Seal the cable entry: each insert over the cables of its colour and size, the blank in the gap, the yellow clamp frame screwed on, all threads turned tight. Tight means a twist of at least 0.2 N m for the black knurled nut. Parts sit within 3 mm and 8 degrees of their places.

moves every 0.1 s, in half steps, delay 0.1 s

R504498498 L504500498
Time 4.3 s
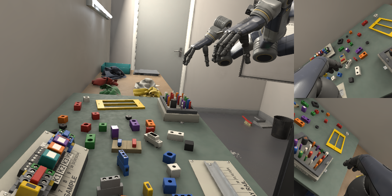C516 R568529520500600500401500485096t515488623i521606624m504606625r487607622l472604602e626521582 L571514422500600500599500515096t515512623i521394624m504394625r487393622l472396602e629504478

B502502498
R501498498 B507507494
B513513487
L498502493 B520520481
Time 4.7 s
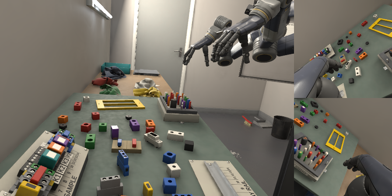C516 R567529520500600499401500486096t515488623i521606624m504606625r487607622l472604602e625521581 L569514422500600500599500514096t515512623i521394624m504394625r487393622l472396602e628504477

B526527475
B532532470
B537536465
B541540461
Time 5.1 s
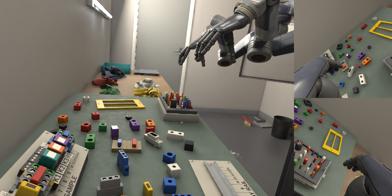C516 R560529516500600500400500494096t515488623i521606624m504606625r487607622l472604602e623521573 L554514418500600500600500506096t515512623i521394624m504394625r487393622l472396602e618504469

B544543458
B547545456
B549547455
B549548454
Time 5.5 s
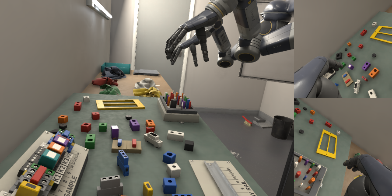C516 R546529510500600500400500509096t515488623i521606624m504606625r487607622l472604602e617521556 L526514414500600500600500491096t515512623i521394624m504394625r487393622l472396602e595504455

B549547454
B548545455
B545543458
B541541461
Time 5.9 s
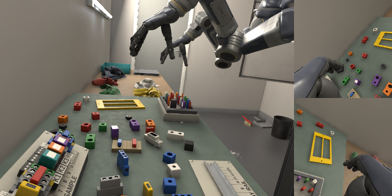C516 R534529507500600500402500521096t515488623i521606624m504606625r487607622l472604602e612521546 L503514414500600500598500479096t515512623i521394624m504394625r487393622l472396602e579504447

B537537464
B533532469
B527527474
B521521480
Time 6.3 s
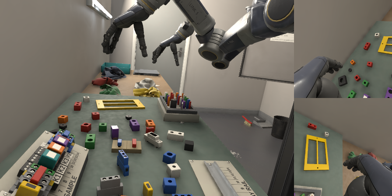C516 R523529506500600500405500532096t515488623i521606624m504606625r487607622l472604602e604521534 L481514417500600500595500468096t515512623i521394624m504394625r487393622l472396602e559504440

B514515486
B508508492
hold
hold
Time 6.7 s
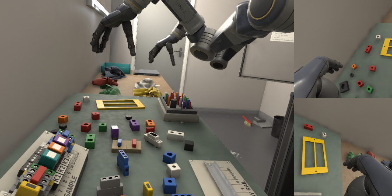C516 R521529506500600500406500535096t515488623i521606624m504606625r487607622l472604602e602521531 L476514418500600500594500465096t515512623i521394624m504394625r487393622l472396602e554504439

hold
hold
hold
hold
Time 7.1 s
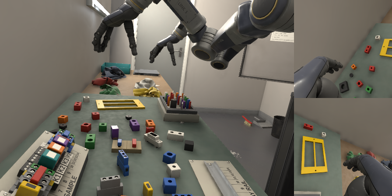C516 R522529506500600500406500535096t515488623i521606624m504606625r487607622l472604602e602521531 L477514419500600500594500465096t515512623i521394624m504394625r487393622l472396602e555504440

hold
hold
hold
hold
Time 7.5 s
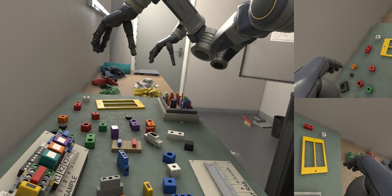C516 R521529506500600500406500535096t515488623i521606624m504606625r487607622l472604602e602521531 L477514418500600500594500465096t515512623i521394624m504394625r487393622l472396602e554504439

hold
Li498500500m500512501r500507501l500501501
Li496500500m500543488r500533498l502518507
Li495500500m501559464r501562474l505549500
Lm502545454r502556453l507563474
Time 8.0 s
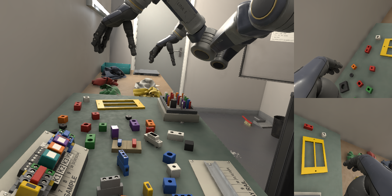C516 R521529506500600500406500535096t515488623i521606624m504606625r487607622l472604602e602521531 L477514418500600500594500465089t515512623i518395624m504423621r488414622l473406607e554504439

Li498500500m502521464r500532450l504545454
Lm501505484l501517460
Lm501502493r500501488l500501481
Lm500501496r501500495l501500494
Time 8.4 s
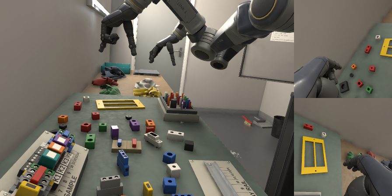C516 R521529506500600500406500535096t515488623i521606624m504606625r487607622l472604602e602521531 L477514418500600500594500465072t515512623i516395624m506456578r489460569l478461565e554504439

L500498497m500500497r501500498l501500498
L495494496500500503500l501500498
L484486495501500508500l501500498e485506494
L470474493500498513500e471512486
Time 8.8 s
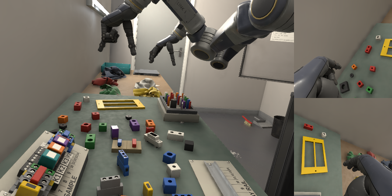C516 R521529506500600500406500535096t515488623i521606624m504606625r487607622l472604602e602521531 L476513418499600500594501465072t515512623i516395624m506456575r490460567l479461561e553504439

L457464490502498517500e460516480
L447456488502500521500l500499499e451518476
L440452487500500523500e444522468
L437448488499502524500e438526459
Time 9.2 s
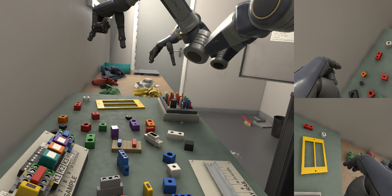C516 R521529506500600500406500535096t515488623i521606624m504606625r487607622l472604602e602521531 L465505417485599500593514466072t515512623i516395624m506456575r490460567l479461560e543508434

L437448488498502526500e436530449
L438454489496504525500e434534438
L440464490496508522500e436534429
L442480491494510518500e440534420
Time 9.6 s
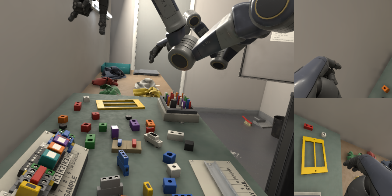C516 R521529506500600500406500535096t515488623i521606624m504606625r487607622l472604602e602521531 L450494415468595499588530463072t515512623i516394624m506456575r490460567l479461559e528514421

L446500489492510511500e446536412
L450520487492510504500e452534407
L456538485494510498500e460534403
L464558481496510492500e470532403
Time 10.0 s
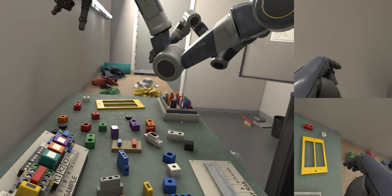C516 R521529506500600500406500535096t515488623i521606624m504606625r487607622l472604602e602521531 L438496414462592495583532454072t515512623i516394624m506456575r490460567l479461559e517522401

L471576476498508486500e482530404
L477586470499506482500e491528408
L486592465501504478500e497524413
L496594462502502477500e504522421
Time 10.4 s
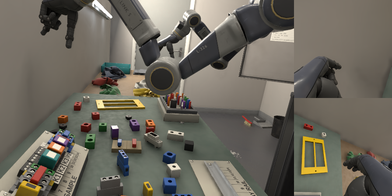C516 R521529506500600500406500535096t515488623i521606624m504606625r487607622l472604602e602521531 L432513408473596494584521449072t515512623i516394624m506456575r490460567l479461559e514528381

L503592462505500476500e510518430
L508586463505498476500e513516440
L511574466506496479500e513512450
L512560471506496482500e510510460
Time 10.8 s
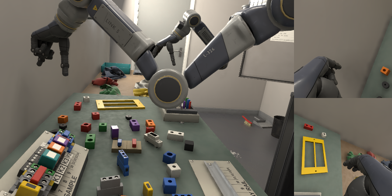C516 R521529506500600500406500535096t515488623i521606624m504606625r487607622l472604602e602521531 L432531401489599497586508450072t515512623i516394624m506456575r490460567l479461559e516531370

L511544478505498486500e509506472
L511530486503498492500e506504482
L506514492501498496500
hold
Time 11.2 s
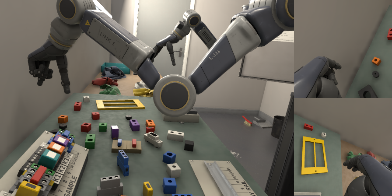C516 R521529506500600500406500535096t515488623i521606624m504606625r487607622l472604602e602521531 L435542396500600500588500452072t515512623i516394624m506456575r490460567l479461559e519533362

hold
hold
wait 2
L504496498
hold
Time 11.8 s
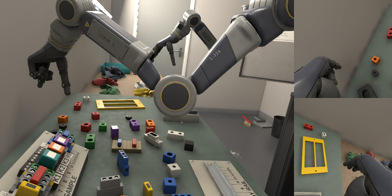C516 R521529506500600500406500535096t515488623i521606624m504606625r487607622l472604602e602521531 L435542396500600500588500452072t515512623i516394624m506456575r490460567l479461559e518533363

hold
L503518500t500498501i500502501
L503542500t500490501i500510501
L503562500t500488501i500511501
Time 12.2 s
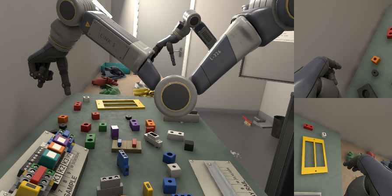C516 R521529506500600500406500535096t515488623i521606624m504606625r487607622l472604602e602521531 L435545396500600500588500452071t515511623i516396624m506456575r490460567l479461559e520535363

L501574498502500501500t500486501i500513501
L501578498i499506500
L503574500t500496499i499504500
L503562500i499500500
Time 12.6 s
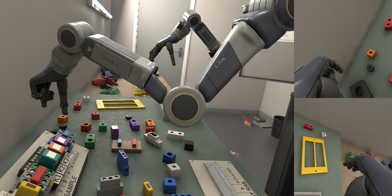C516 R521529506500600500406500535096t515488623i521606624m504606625r487607622l472604602e602521531 L435561396500600500588500452048t515496626i515410625m506456575r490460567l479461559e526540363

L503546500t500491501i501516500m500500498r500500498l500500499
L503522500t500499500i501501500m500500499r500500499l500501500
L503506500t500486500i501513500m500500498r500500498l500500499
Lt500504499i500492500m500500501r500500501l500500501
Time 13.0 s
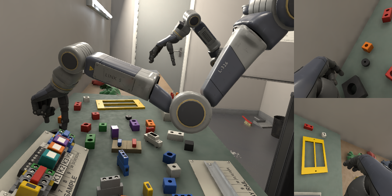C516 R521529506500600500406500535096t515488623i521606624m504606625r487607622l472604602e602521531 L435570396500600500588500452039t515492625i515419626m506456573r490460565l479461559e529541364

hold
hold
L502514497t500502500i500499500
L502530497500498500500t500498500i500502500
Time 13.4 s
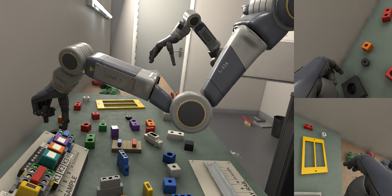C516 R521529506500600500406500535096t515488623i521606624m504606625r487607622l472604602e602521531 L435570396500600500588500452045t515494625i515412626m506456574r490460566l478461560e529542364

L502534497t500495500i500503500m500500499r500500499
L503530500t500498500i500501500m500501500r500500499
L503528500t500496500i500503500m500501500
L503524500t500497500i500503500m500500501
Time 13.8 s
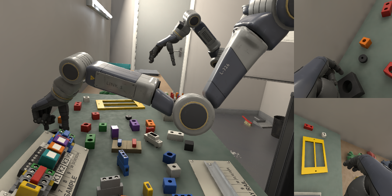C516 R521529506500600500406500535096t515488623i521606624m504606625r487607622l472604602e602521531 L435577396500600500588500453041t515491625i515414626m506457574r490460566l478461560e531543364

L501514498r500500501
L501504498t500497500i500504500
Lt500497500
L503494500t500497500i500504500
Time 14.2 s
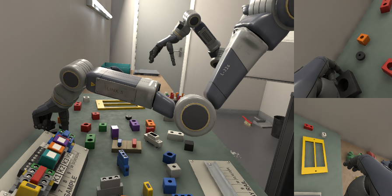C516 R521529506500600500406500535096t515488623i521606624m504606625r487607622l472604602e602521531 L435580396500600500588500453036t515488625i515418626m506457575r490460566l478461560e531543364

L503468500t500497500i500505500
L509440504500502500500i500503500m500500499r500500499
L533432522500510500500t501489499i501511499m500500497r500500498l501500498
L562440544500518500500t501480497i501518497r500500497
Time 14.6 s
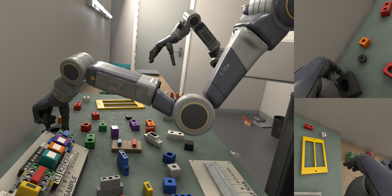C516 R521529506500600500406500535096t515488623i521606624m504606625r487607622l472604602e602521531 L436574396500600500588500453034t515487625i515420626m506456575r490460566l478461560e530543364

L578450556500524500500t502478496i502521496m500500497r500500497l501500497
L584456561500526500500t501477495i502523495m500500497r500500497e522512501
L588464563500526500500m500500497r500500497l501500497
L588472563501526498500t501477496m500500497r500500497
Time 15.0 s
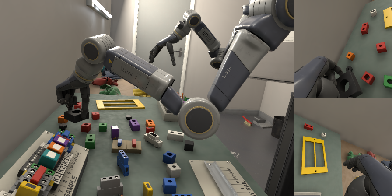C516 R521529506500600500406500535096t515488623i521606624m504606625r487607622l472604602e602521531 L453561409499600500578501437032t515485624i515421626m506456570r490460562l479461557e537546365

L589482564501528498500m500500497r500500497l500500498
L589488564500528497500m500500497r500500497l500500498
L589494564498526499500
L591496565500524500500m500500497r500499498l500499498
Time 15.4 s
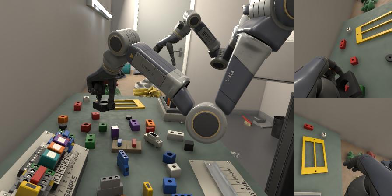C516 R521529506500600500406500535096t515488623i521606624m504606625r487607622l472604602e602521531 L473558423500600500564500423032t515486624i515422625m506456567r490460559l479461554e542549367

L591496565501526498500
L589496564501526498500
L589498564500526500500m500499498r499499499l500499499
L590498563500526500500
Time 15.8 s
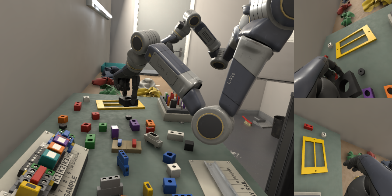C516 R521529506500600500406500535096t515488623i521606624m504606625r487607622l472604602e602521531 L492557437500600500548500412032t515486624i515422625m506456564r490460558l479460552e547551370

L589496561501526498500
L588496563501524498500r500499499l500499499
L589496564500524500500
L589496564500526500500
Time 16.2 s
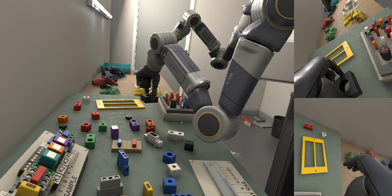C516 R521529506500600500406500535096t515488623i521606624m504606625r487607622l472604602e602521531 L512557452500600500530500405032t515486624i515422625m506455563r490459557l478458551e548551373

L589496561501526498500r500498499
L586496559501524498500e479492524
L570502550502520501500e482492521
L551508536502514501500
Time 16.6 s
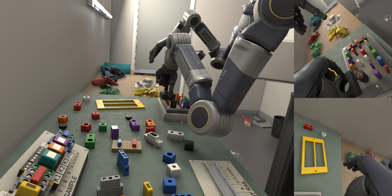C516 R521529506500600500406500535096t515488623i521606624m504606625r487607622l472604602e602521531 L531556465500600500512500401032t515486624i515422625m506455563r490457556l478458551e544550379

L528506516501508498500
L510500503
hold
hold
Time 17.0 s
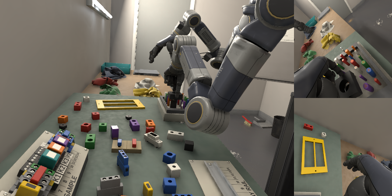C516 R521529506500600500406500535096t515488623i521606624m504606625r487607622l472604602e602521531 L536557469500600500507500400032t515486624i515422625m506455563r490457556l478458551e544550380

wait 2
L500500497
hold
L501500496
hold
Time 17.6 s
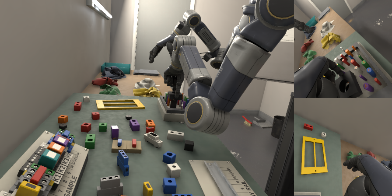C516 R521529506500600500406500535096t515488623i521606624m504606625r487607622l472604602e602521531 L536558469500600500507500400032t515486624i515422625m506455563r490457556l478458551e544550380

hold
hold
L500508497
L497520498502498501500
L498524496
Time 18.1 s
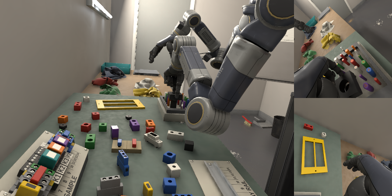C516 R521529506500600500406500535096t515488623i521606624m504606625r487607622l472604602e602521531 L535559469500600500507500400032t515486624i515422625m506455563r490457556l478458551e546550378

L501522496
L501522498
L501522498t501482497i501517497
L500514497t500494500i500506500
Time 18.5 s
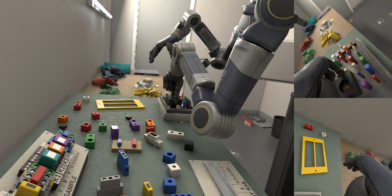C516 R521529506500600500406500535096t515488623i521606624m504606625r487607622l472604602e602521531 L535564469500600501507501400033t515486624i515422625m506455563r490457556l478458551e549552376

Lt500501500i500499500
L501498498t500502500i501498500
Lt500503500i501497500
Lt500504500i500496500
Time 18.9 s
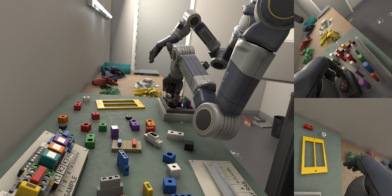C516 R521529506500600500406500535096t515488623i521606624m504606625r487607622l472604602e602521531 L535566469500600501508501400036t515488624i515420626m506455563r490457556l478458551e550552376

Lt500505500i500494500m500501505r500502504l500502504
Lm500502507l500501503
Lt500502500m500502508r500502507l501502506
Lm500500506l500500503
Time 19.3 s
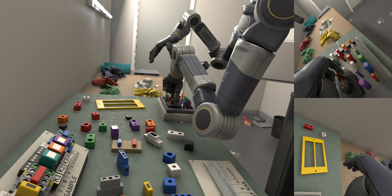C516 R521529506500600500406500535096t515488623i521606624m504606625r487607622l472604602e602521531 L535566469500600501508501400043t515493625i516414626m506457568r490459559l478459554e550552376

Li499500500m500499504r500500503l500500503
Lt500499500m500499503r500500502l500500502
Lr500500502
Lr500500502
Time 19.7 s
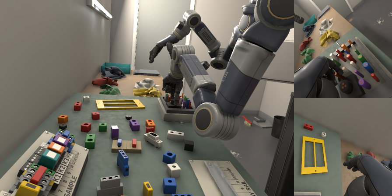C516 R521529506500600500406500535096t515488623i521606624m504606625r487607622l472604602e602521531 L535566469500600501508501400043t515493625i515413626m506457574r490459565l478460558e550552376

Lr500500502l501500501
L501494496t500497500i500503500r500501502l501501501
L502470491t500489500i500511500l501501501
L500450480500502500500t500499500i500501500
L498462443500508500500t500492499i501508499m500500499r500500498l500500499
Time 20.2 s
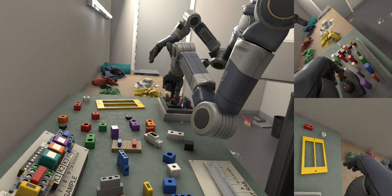C516 R521529506500600500406500535096t515488623i521606624m504606625r487607622l472604602e602521531 L535560467500600501507501400033t515486625i515420626m506457574r490460566l479461559e547551377

L496486405498514499500t500498500i500504500m500500501r500500499l500500501
L497506388498516499500i500505500
L498516386500518500500t500501500i500500501m500500501r500500501l500500501
L498526389500518500500t501491499i501509499m500500499r500500499l500500499
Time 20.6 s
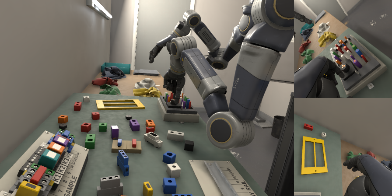C516 R521529506500600500406500535096t515488623i521606624m504606625r487607622l472604602e602521531 L534560445500600501496501400030t515485624i515423626m506457575r490460566l479461560e563555368

L497530390499516502500t500497500i500501500m500500499r500500501l500500499
L496532392497516500500t500494500i500507499r500499500
L496532395498516499500t499502500i499496500m500500501r500500501
L498528409498514499500t500502500
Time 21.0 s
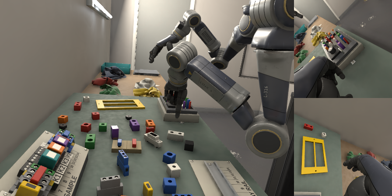C516 R521529506500600500406500535096t515488623i521606624m504606625r487607622l472604602e602521531 L532566422500600501484501401022t515479624i515428625m506457574r490460566l478461559e583555369

L498522429497512500500i500496500
L498512459
L501504486
hold
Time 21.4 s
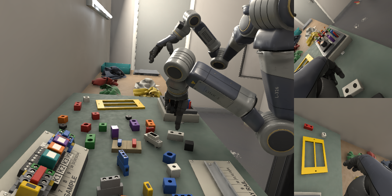C516 R521529506500600500406500535096t515488623i521606624m504606625r487607622l472604602e602521531 L532569412500600500479500402026t515482624i515425625m506457575r490460566l478461559e587554371

hold
hold
hold
L501514498500502500500t500498500i500501500
L498528499t500493499i500506499m500500499r500500499
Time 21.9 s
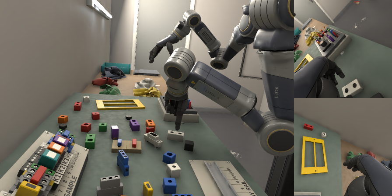C516 R521529506500600500406500535096t515488623i521606624m504606625r487607622l472604602e602521531 L532569412500600500479500402026t515482624i515424625m506457575r490460566l478461559e587554370

L500532500t500497500i500503500r499500500
L501530498t500496500i500503500
L501528498t501491499i501508499m500500498r500499498l501500498
L501524498t500497500i500504500m500500501r501500500l500500501
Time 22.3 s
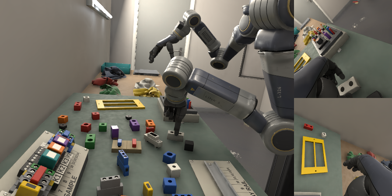C516 R521529506500600500406500535096t515488623i521606624m504606625r487607622l472604602e602521531 L532576413500600500478500402021t515478624i515428625m506457574r490460566l478461559e590553371

L501514498t500498500i500503500
Li500499500m500500501r500500501l500500501
Lt500491498i501509498m500500498r500500499l501500499
L501496498t501483495i502517495m500500497r500500497l501500497
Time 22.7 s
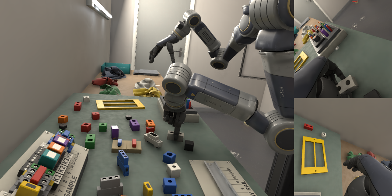C516 R521529506500600500406500535096t515488623i521606624m504606625r487607622l472604602e602521531 L532579413500600500478500402015t516474624i516432625m506457574r491460566l478461560e591553371

L501472498t501481494i502518494m500500497
L502446504t502481495i502518495m500500497r500500497l501500497
L505432524502498501500t502482495m500500497r500500497
L508430549501494498500m500500497l501500498
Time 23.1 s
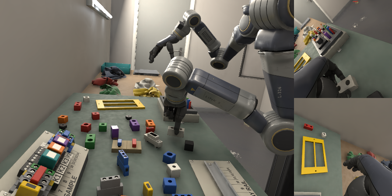C516 R521529506500600500406500535096t515488623i521606624m504606625r487607622l472604602e602521531 L532573413500600500478500402011t515471623i515434624m506457571r491460563l479461557e589554370

L513444572501490498500i503518494m500500497r500500497l500500498
L514460588500488500500
L517470595500488500500m500500497r499500497l500500498
L517472595502488501500
